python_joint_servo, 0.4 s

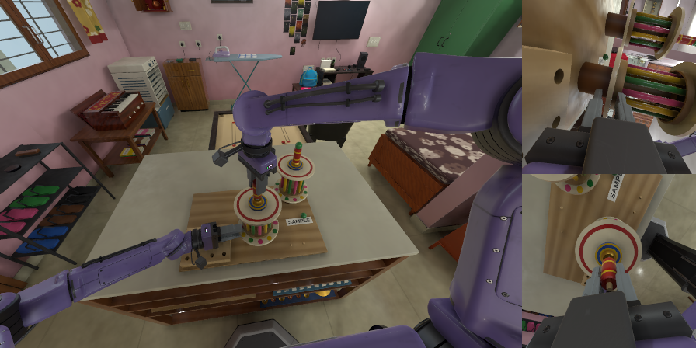R joints 150 12 45 98 -7 -83 133, 452 -48 297, 0 0 -100, -87 -50 0, 25. L joints 56 56 87 107 9 -31 -29, 442 25 80, 16 -98 -14, 2 -14 99, 24. Torso joints 782. Base. Camera 131 -12 661, 71 -10 -70, -14 -99 0
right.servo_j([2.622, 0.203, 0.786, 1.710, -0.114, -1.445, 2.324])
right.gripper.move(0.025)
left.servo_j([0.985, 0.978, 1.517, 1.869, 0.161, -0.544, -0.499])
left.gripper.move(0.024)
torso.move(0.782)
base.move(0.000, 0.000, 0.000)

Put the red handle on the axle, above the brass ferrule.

right.servo_j([2.609, 0.196, 0.776, 1.726, -0.137, -1.405, 2.315])
right.gripper.move(0.000)
